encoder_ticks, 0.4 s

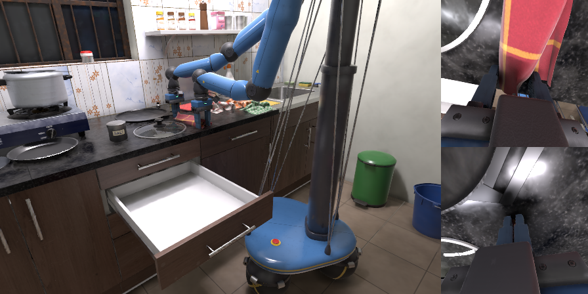R joints -9 46 33 0 -78 43, 666 -125 817, 1 0 -100, -56 -83 -1, 6. L joints -27 12 89 0 -101 -5, 462 21 816, 0 0 -100, -53 -85 0, 50. Torso joints 698. Base. Camera 61 1174 1182, 25 -90 -37, -97 -25 -4
1949,2573,2421,2050,1155,2532,6,1739,2181,3065,2045,897,1995,50,698,0,0,2048

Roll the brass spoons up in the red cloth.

1948,2573,2421,2049,1155,2532,0,1739,2182,3061,2045,901,1995,50,698,0,0,2048
